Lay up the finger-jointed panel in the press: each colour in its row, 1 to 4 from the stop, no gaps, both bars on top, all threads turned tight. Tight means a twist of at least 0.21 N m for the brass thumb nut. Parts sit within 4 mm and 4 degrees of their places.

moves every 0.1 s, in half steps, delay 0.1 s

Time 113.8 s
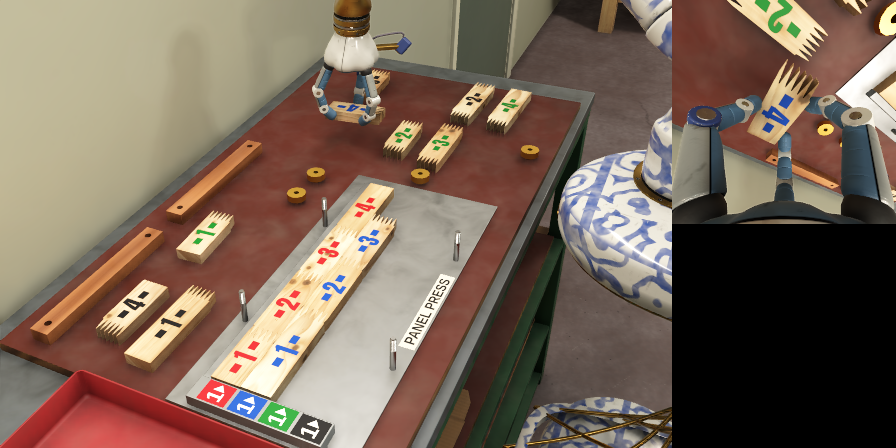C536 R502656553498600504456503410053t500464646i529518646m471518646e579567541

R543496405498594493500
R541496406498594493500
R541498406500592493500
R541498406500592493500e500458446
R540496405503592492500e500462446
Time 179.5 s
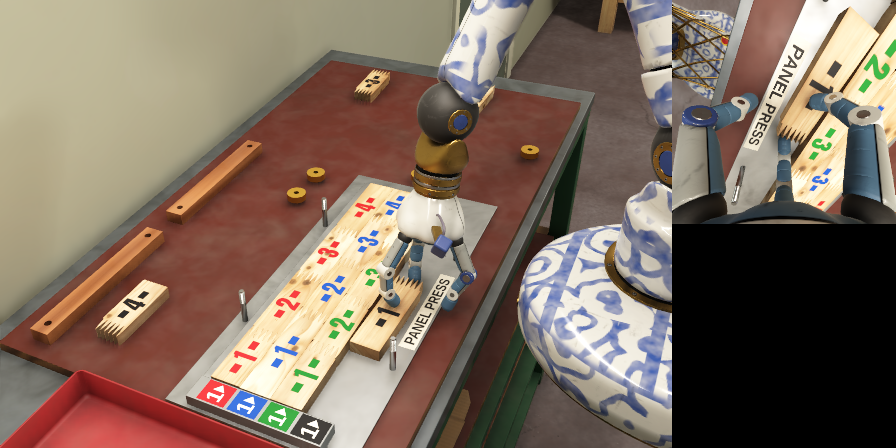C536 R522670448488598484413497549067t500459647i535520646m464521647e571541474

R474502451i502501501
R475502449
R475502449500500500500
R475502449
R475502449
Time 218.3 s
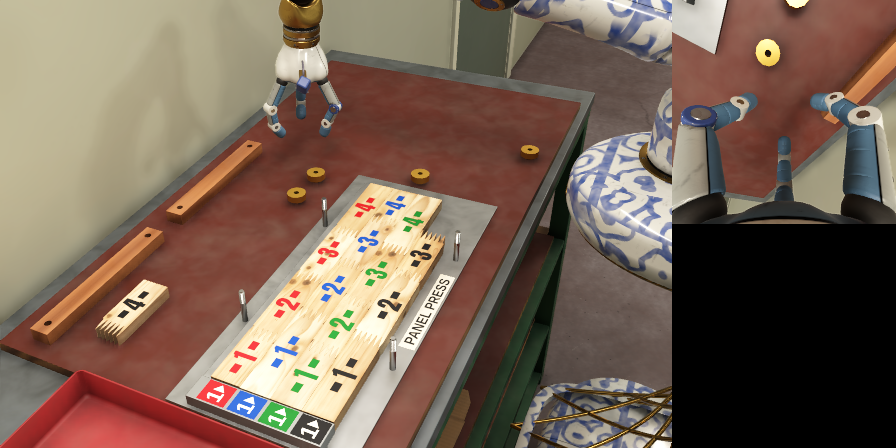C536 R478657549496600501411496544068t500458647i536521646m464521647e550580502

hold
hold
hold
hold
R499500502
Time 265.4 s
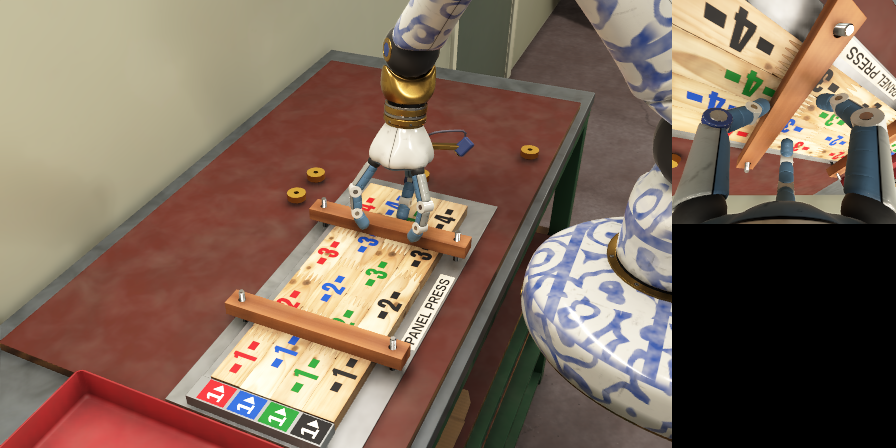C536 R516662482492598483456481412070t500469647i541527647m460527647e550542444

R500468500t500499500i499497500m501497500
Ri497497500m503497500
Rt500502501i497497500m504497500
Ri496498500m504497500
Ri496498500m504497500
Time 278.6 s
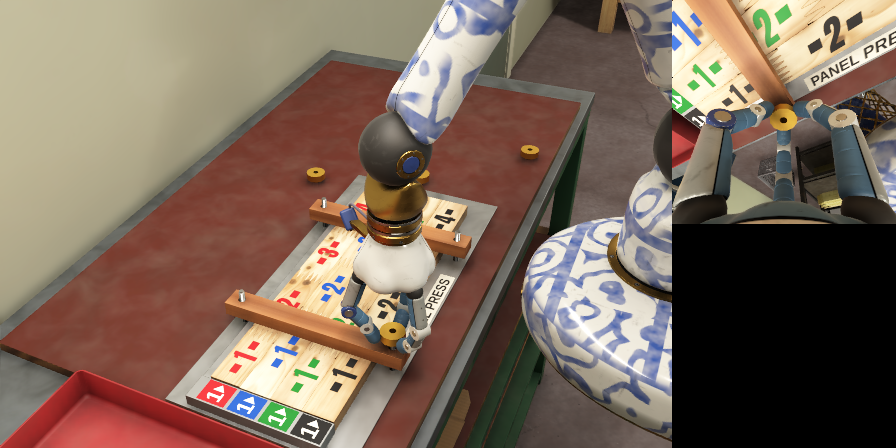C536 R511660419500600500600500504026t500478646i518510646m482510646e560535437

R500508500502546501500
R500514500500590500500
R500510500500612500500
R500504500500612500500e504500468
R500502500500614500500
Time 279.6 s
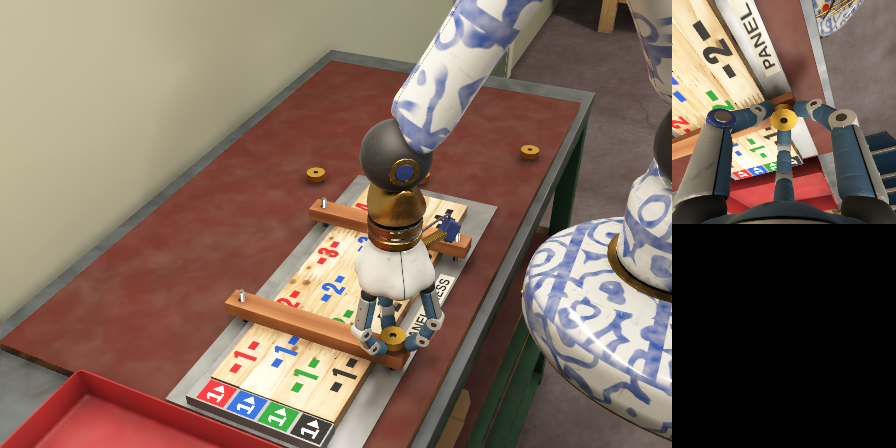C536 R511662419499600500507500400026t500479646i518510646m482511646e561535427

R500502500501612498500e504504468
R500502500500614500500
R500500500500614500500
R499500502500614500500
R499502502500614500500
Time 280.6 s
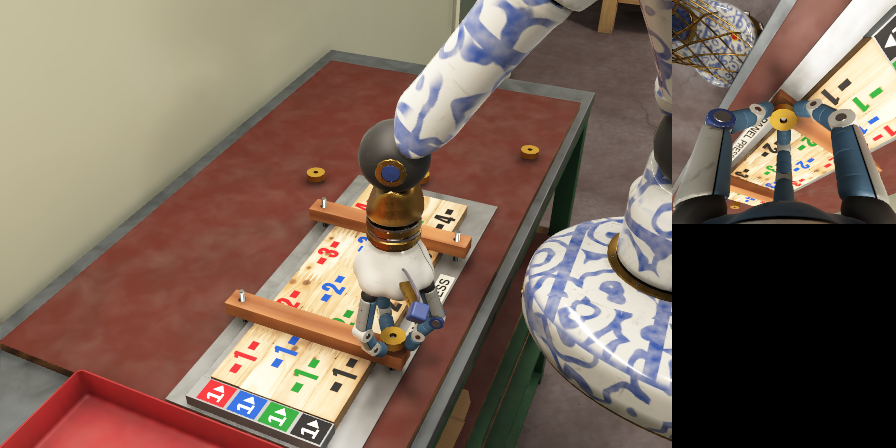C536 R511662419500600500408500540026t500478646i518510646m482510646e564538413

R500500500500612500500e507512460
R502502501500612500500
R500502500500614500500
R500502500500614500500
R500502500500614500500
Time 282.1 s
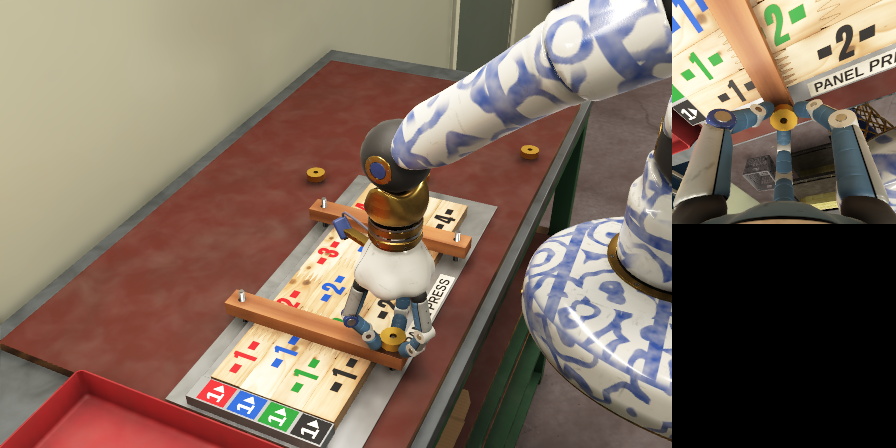C536 R511662419499600500598501517026t500479646i518510646m482510646e568550387

Rt500502499i497498499m503498499
Rt500499500i501500500m499500500
Rt500499500i501501500m499501500
Rt500498500i502501500m499501500
Rt500497500i502501500m498501500
Rt500496500i504502500m497502500
Rm497502500
hold
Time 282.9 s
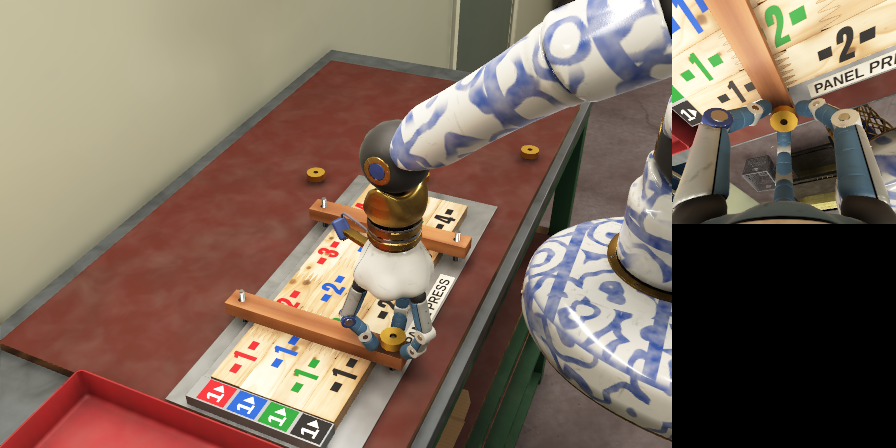C536 R511662419499600500598501518034t500475646i521512647m478513647e568550387

hold
R500498500500492500500t500499500
R500494500500456500500i501500500
R500492500500414500500e501476528
R500492500500392500500
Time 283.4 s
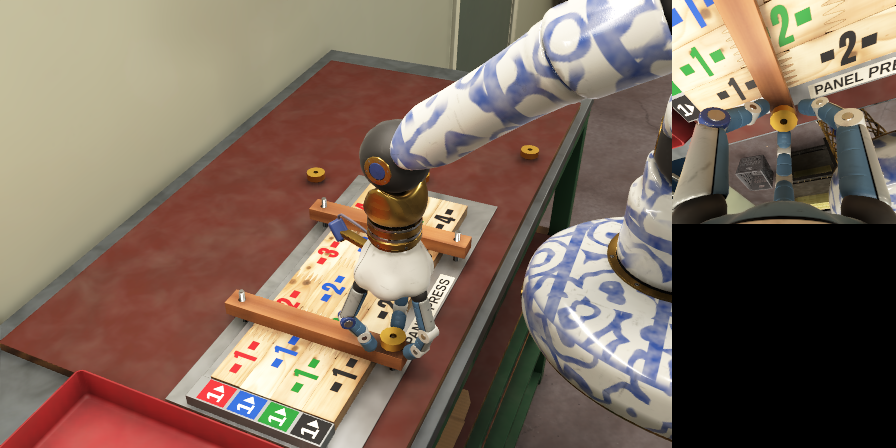C536 R511662419499600500597501523039t500473646i523514647m476514647e568549389

R500496500500388500500
R500498500500386500500
R500500500500386500500
R500500500500386500500
R500498500500388500500
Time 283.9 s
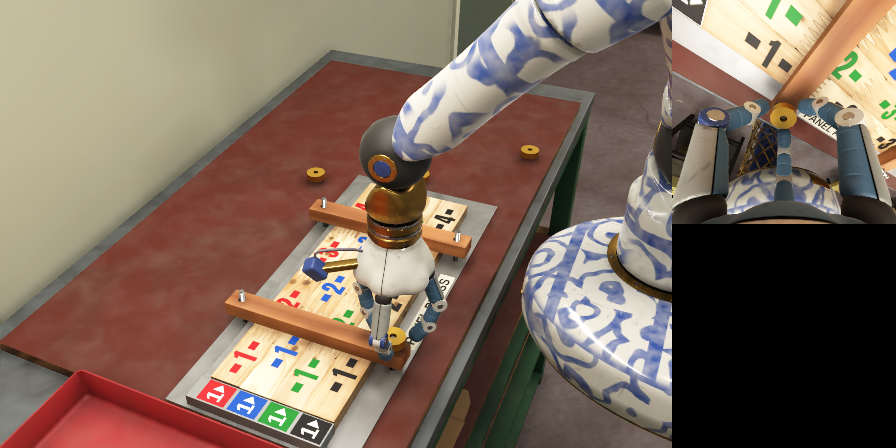C536 R511661419499600500536500593039t500472646i524514647m476514647e567542400

R500498500500388500500e495486534
R500500500500388500500
R500500500500388500500
R500500500500388500500
R500498500500386500500
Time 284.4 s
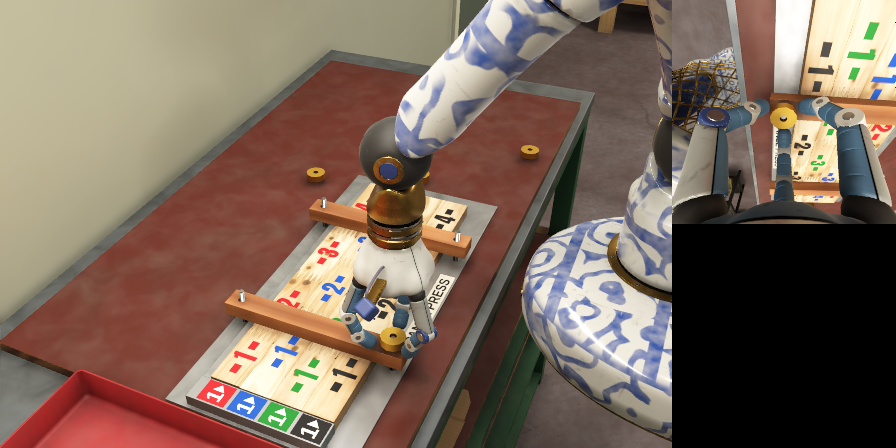C536 R511661419499600500439499579039t500472646i524514647m476514647e565538409

R500500500498386499500
R500500500500388500500e494494525
R500500500500388500500
R503500500500386500500
R500498503500386500500
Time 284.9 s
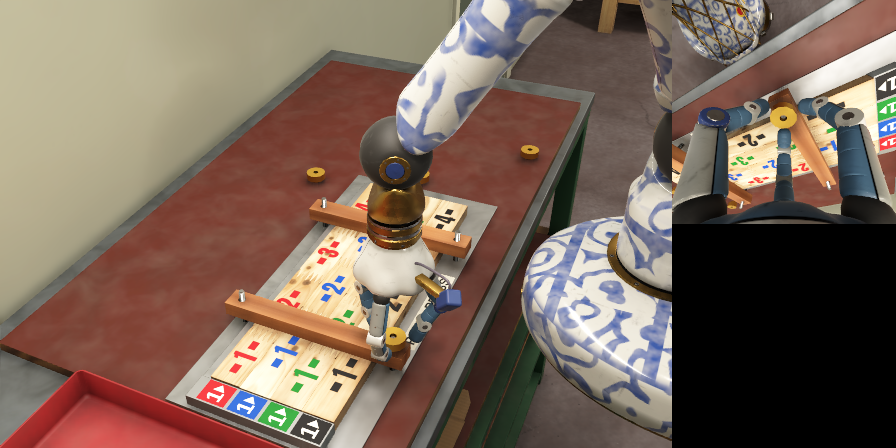C536 R511661419499600500401499489039t500472646i524514647m476514647e564536417

R499498502500388500500
R500500500500388500500
R500500500500388500500e496500519
R500500500500388500500
R501500498500386500500
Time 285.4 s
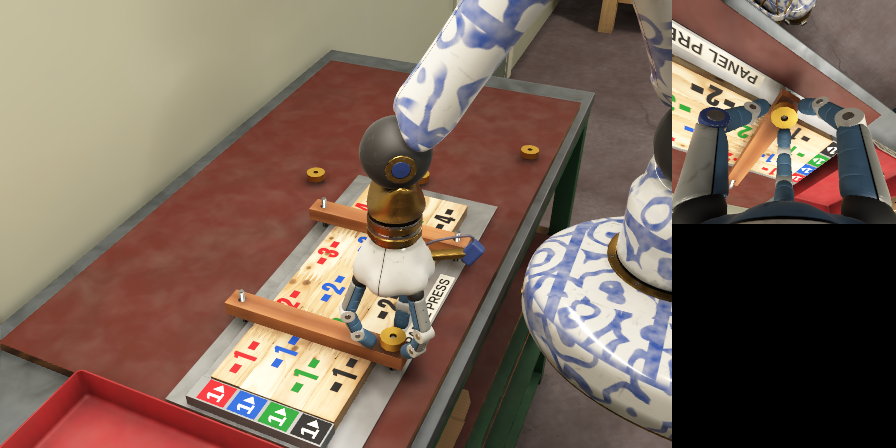C536 R511661419499600500458499409039t500472646i524514647m476514647e562535425

R500500500500386500500
R502498501500388500500
R500498500500388500500
R500500500500388500500
R500500500500388500500e495500516
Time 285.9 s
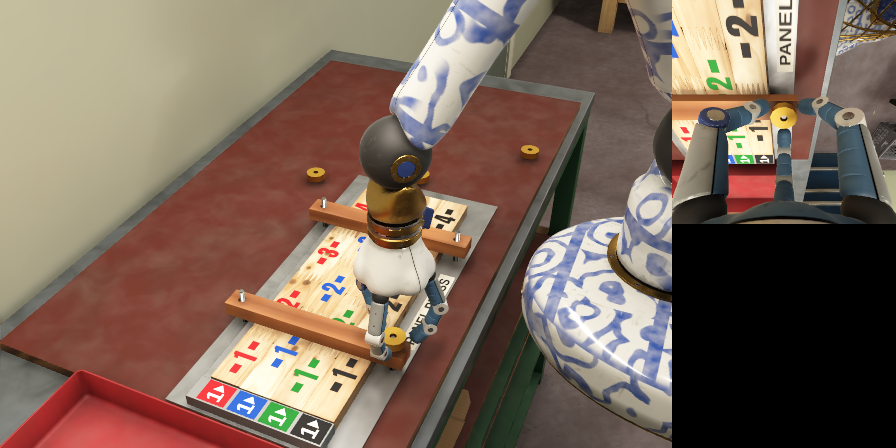C536 R511661419500600500555500417039t500472646i524514647m476514647e561535431

R500502500500386500500
R500504500500394500500
R499504502499432502500
hold
R502500501500496500500
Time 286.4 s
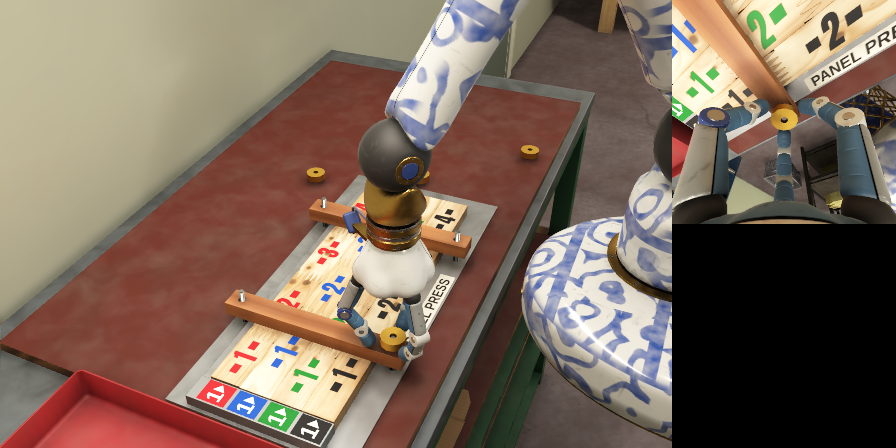C536 R511662419500600500600500498039t500472646i524514647m476514647e559536436

hold
Rt500502500i497499500m503498500
Rt500504500i495498500m505497500
Rt500504500
Rt500504500i496497500m505497500
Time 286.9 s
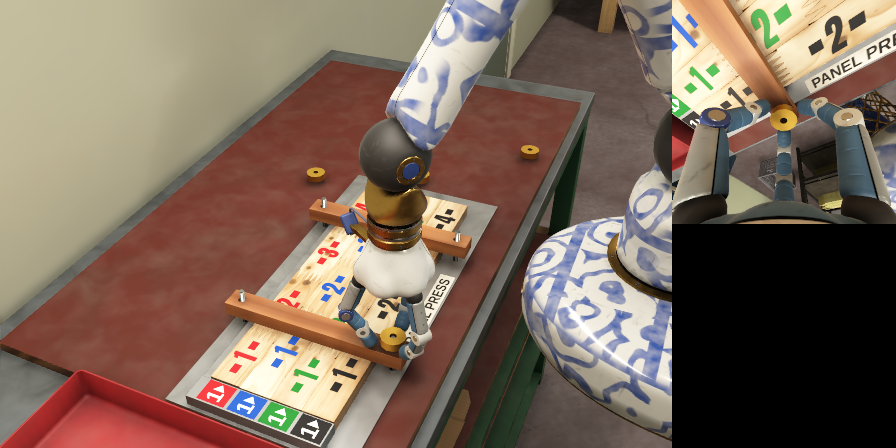C536 R511662419500600500600500504035t500474646i522513647m479513647e559536436

Rt500504500i496498500m501499500
Rt500501500i499499499m502498499
R500500500t500506498i492495496m510494495
Rt500510495i486492492m516490491
R500500500500508500500t500510495m516491492
R500500500500546500500
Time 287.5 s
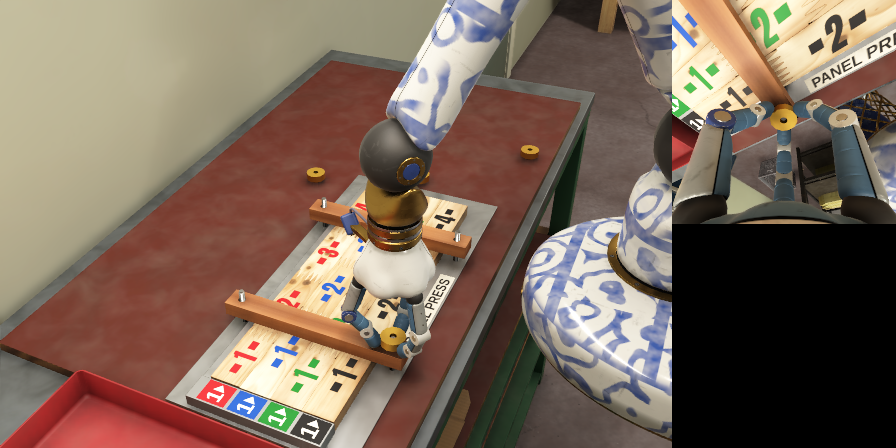C536 R511662419500600500600500503026t500479646i518510646m482511646e559536436

R500498500500588500500i487493494m514491493
R500498500500608500500t500510496i486493493m515491492
R500498500500612500500t500512495i484492492m517490491
R500498500500614500500t500513494i482490490m519488489e508500469
R500498500500614500500t500514494i481490490m520488489
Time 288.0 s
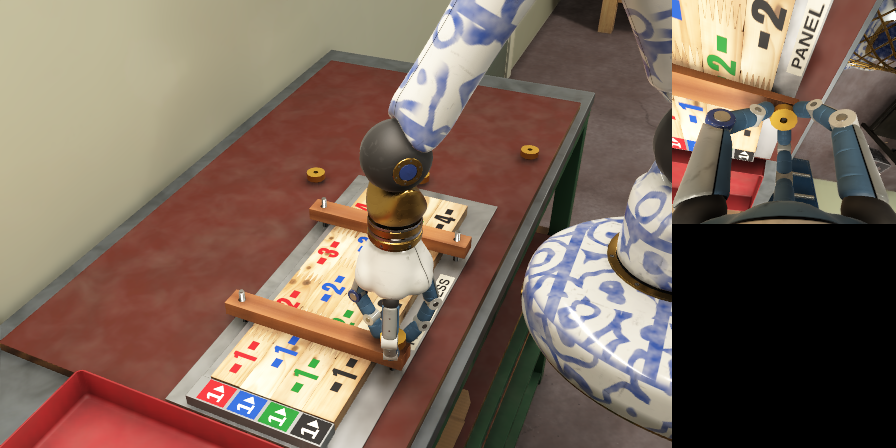C536 R511662419500600500570500429026t500479646i518510646m482511646e560535432

R500498500500614500500
R500498500501612498500m519488489
R500498500501612498500
R500500500500614500500
R500500500500614500500
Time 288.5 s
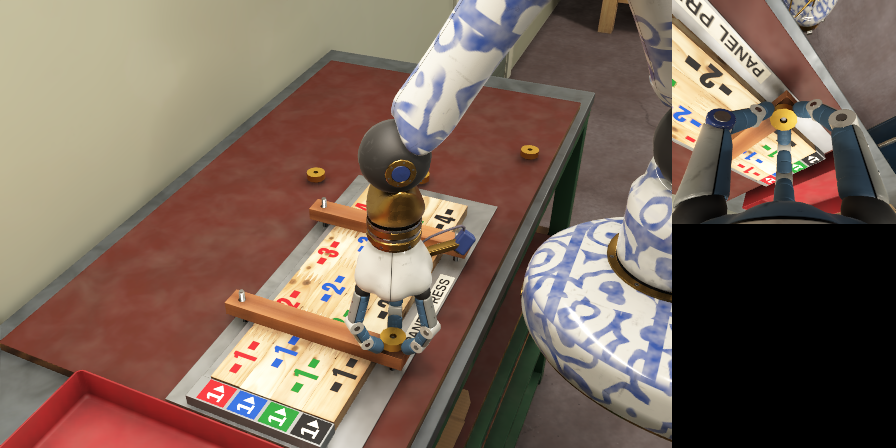C536 R511662419500600500476500403026t500479646i518510646m482511646e561536425

R500498500500614500500e507502470
R500498500500612500500
R500498500500612500500
R500500503500614500500
R502500501500614500500
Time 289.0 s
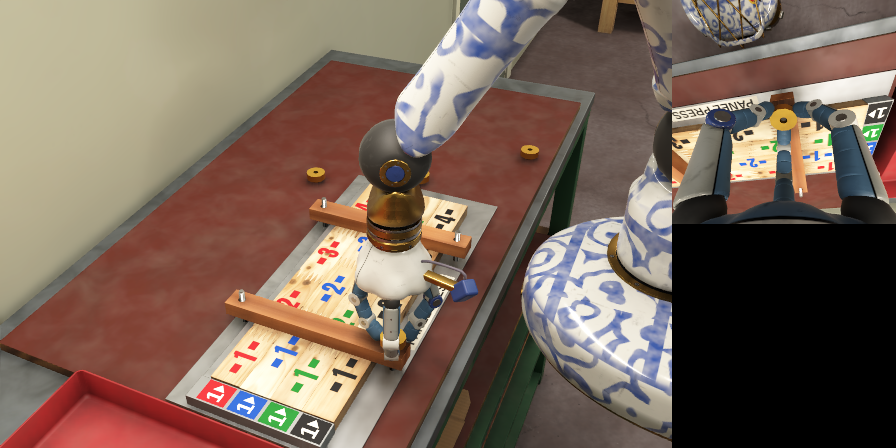C536 R511662419500600500405499470026t500479646i518510646m482510646e563536418

R502498501500614500500e509508464
R502498501500612500500
R500500500500612500500
R502500501500614500500
R502498501500614500500
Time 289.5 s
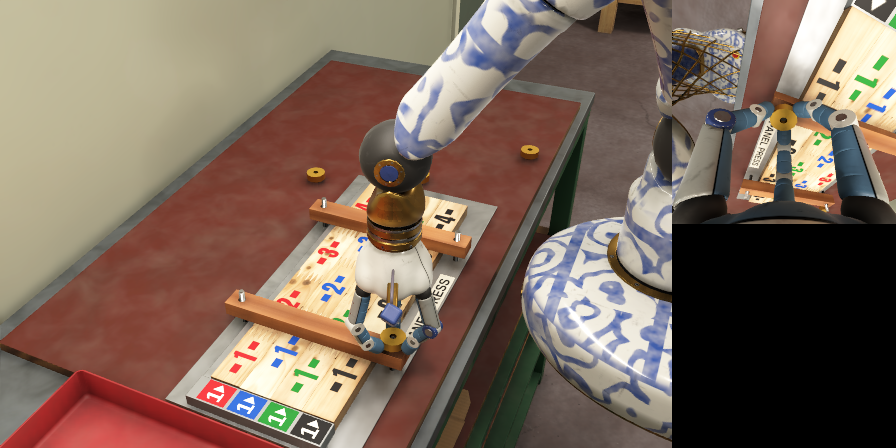C536 R511662419499600499425500566026t500479646i518510646m482510646e564538410

R502500501501614498500
R500500500500612500500e508518456
R500500500500612500500
R502498501500614500500
R500498500500614500500
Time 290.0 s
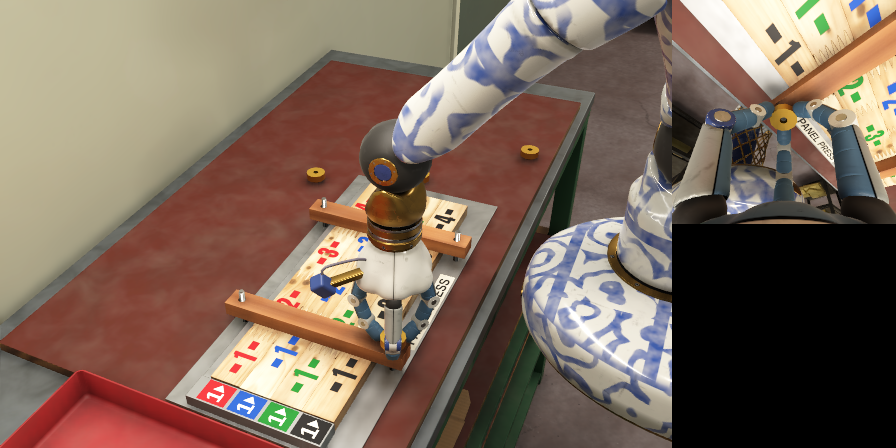C536 R511662419499600500518501598025t500479646i518510646m482510646e566542400

R500500500500614500500
R502500501500612500500e507530450
R500500500501612498500
R500500500501606498500
R500498500500568500500t500515493i481491490
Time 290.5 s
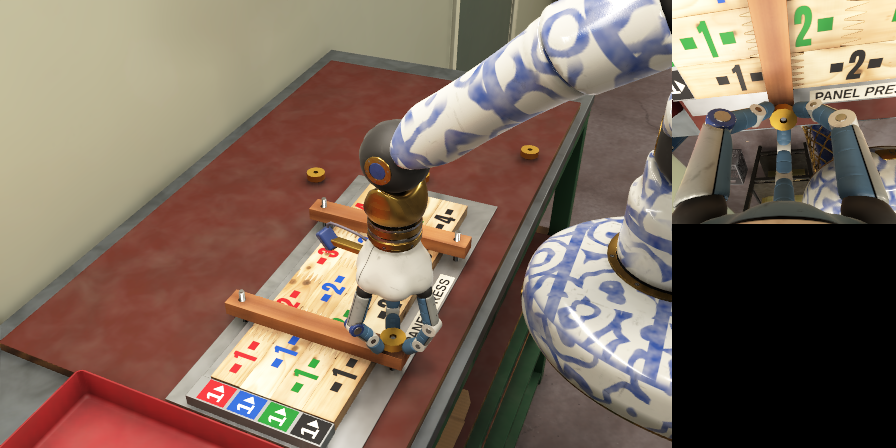C536 R511662419499600500593501536025t500479646i517510646m482510646e568549389

R500498500500526500500
Rt500512495i483493492m516490492
Rt500511495i486494493m514491493
Rt500507497i490496496m510494496
Rt500503499i497498499m504498499
Rt500499500i501500500m500500499
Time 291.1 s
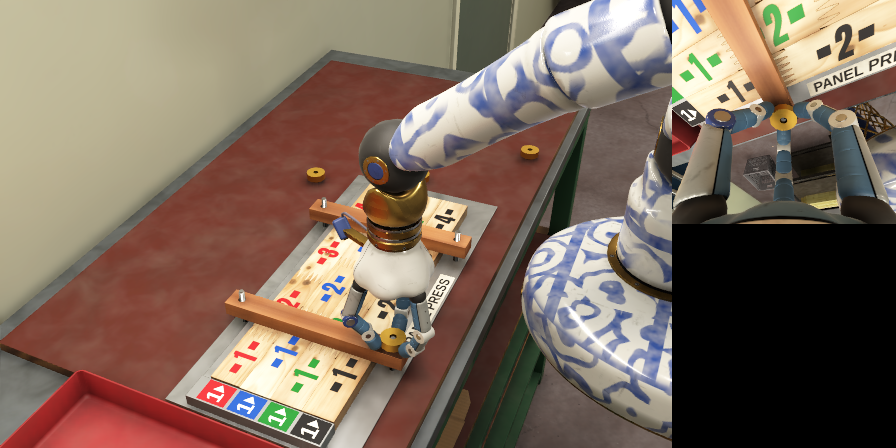C536 R511662419499600500599501517027t500478646i518511646m481511647e568551386

R500500500t500499500m500500499
Rt500498499i501500499m499501499
Rt500498500i502501500m499501500
Rt500497500i503502500m497502500
Rt500498500m498501500
Ri503501500m497501500
Rt500499500i502501500m498501500
R500498500500494500500t500499501
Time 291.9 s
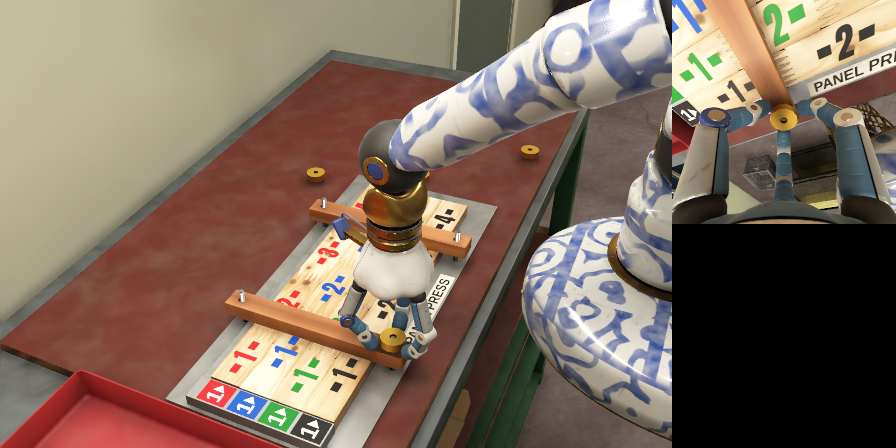C536 R511662419499600500599501517036t500474646i522513646m477513646e568551386

R500496500500456500500t500499501
R500496500500416500500
R502496501500394500500
R500498500500390500500e498472540
R500498500499388502500
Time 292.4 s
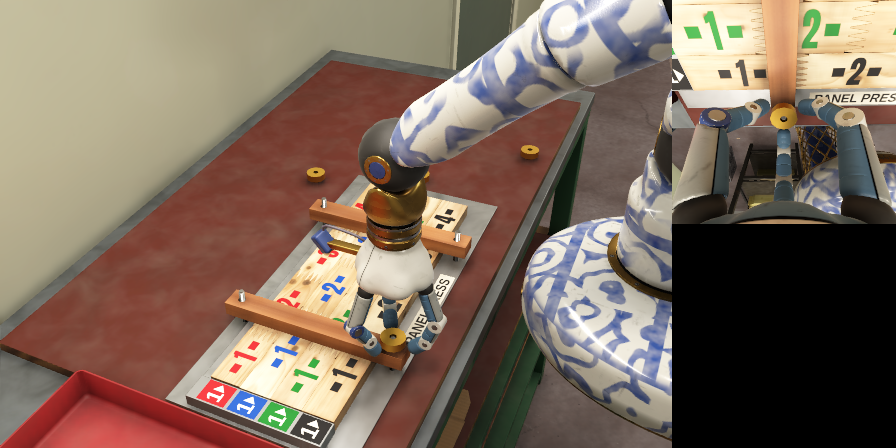C536 R511661419500600500579500562039t500473647i523514646m476514646e568547392

R500498500499388502500
R500498500500390500500
R500500500500390500500e492484534
R500500500500390500500
R502500501500390500500
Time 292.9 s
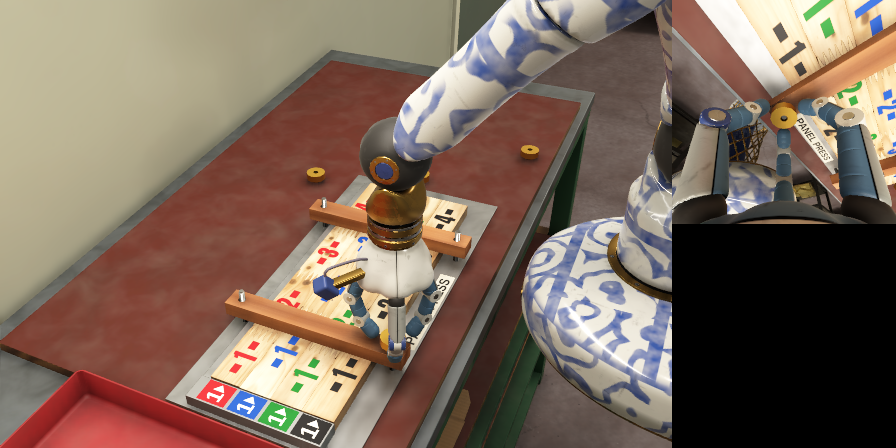C536 R511661419499600500490500599039t500473647i523514646m476514646e566541402

R499500502500388500500
R500500500500388500500
R500498500500390500500
R500498500500390500500
R500500500500390500500e494496525
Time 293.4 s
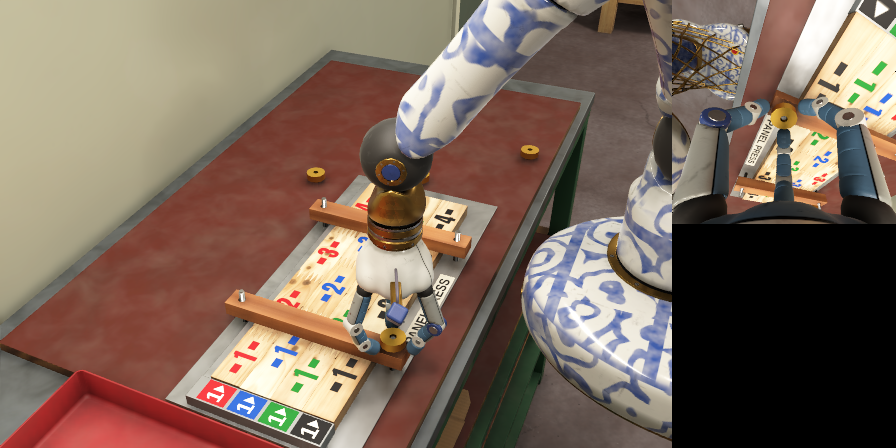C536 R511661419499600500411499545039t500473647i523514646m476514646e565537412

R500500500498390499500
R500500500498390499500
R500498500500390500500
R500498500500390500500
R500500500500390500500
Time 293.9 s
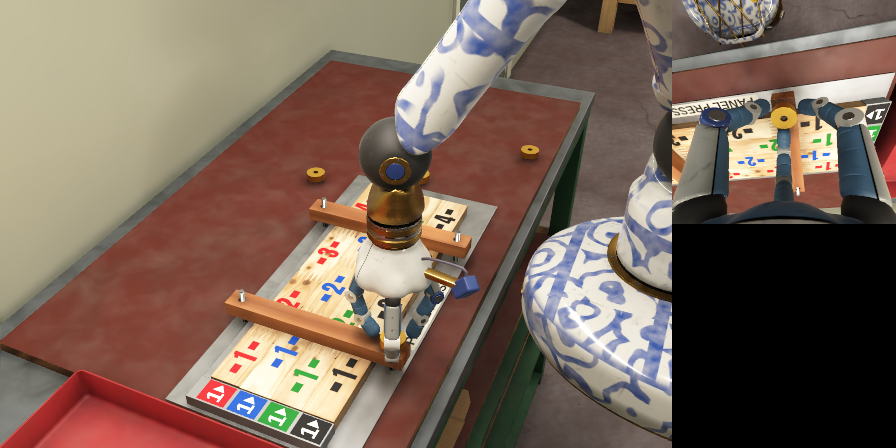C536 R511661419500600500414499449039t500473647i523514646m476514646e563536420

R500500500500388500500e496498519
R500500500500388500500
R502502501500390500500
R500504503500398500500
R500504500500434500500
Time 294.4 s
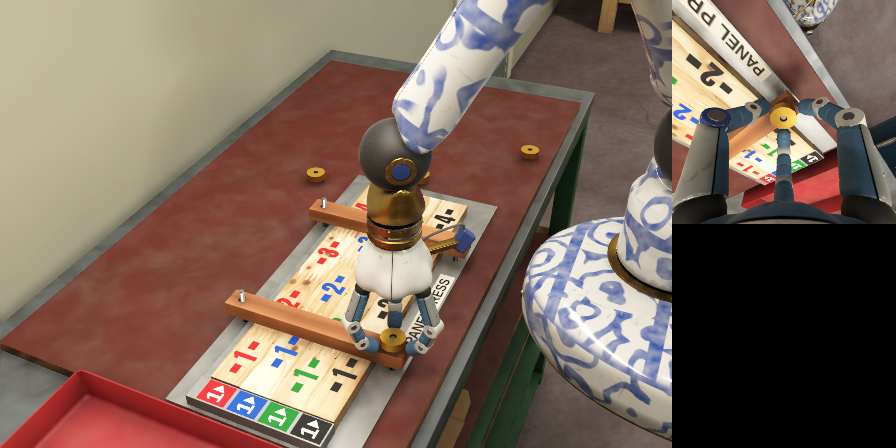C536 R511662419500600500497500400039t500473647i523514646m476514646e561535426

R501502498500474500500
hold
hold
Rt500503500i498499500m502499500
Rt500505500i496498500m504498500
